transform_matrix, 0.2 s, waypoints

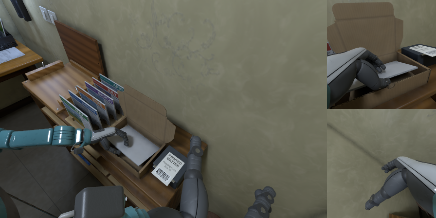R 498 -372 476, 96 26 -10, 23 -93 -28, 96, tips 15 -12 123, 21 106 124, 4 106 125. L 516 -6 64, 30 -58 -76, -95 -14 -26, 29, tips 15 -22 124, 21 -66 125, 4 -66 125. Base. Camera 350 -372 700, 51 47 -72, 72 -70 6
right matrix: 0.165 0.229 0.959 0.498 -0.246 -0.932 0.265 -0.372 0.955 -0.279 -0.098 0.476; gripper: 0.096; thumb: 0.015 -0.012 0.123; index: 0.021 0.106 0.124; middle: 0.004 0.106 0.125
left matrix: -0.045 -0.954 0.295 0.516 -0.803 -0.141 -0.579 -0.006 0.594 -0.263 -0.760 0.064; gripper: 0.029; thumb: 0.015 -0.022 0.124; index: 0.021 -0.066 0.125; middle: 0.004 -0.066 0.125
base: 0.000 0.000 0.000

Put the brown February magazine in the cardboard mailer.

right matrix: 0.164 0.226 0.960 0.497 -0.247 -0.933 0.261 -0.373 0.955 -0.280 -0.097 0.476
left matrix: -0.014 -0.967 0.255 0.508 -0.801 -0.142 -0.582 -0.008 0.599 -0.212 -0.772 0.065; gripper: 0.028; thumb: 0.016 -0.024 0.124; index: 0.021 -0.067 0.126
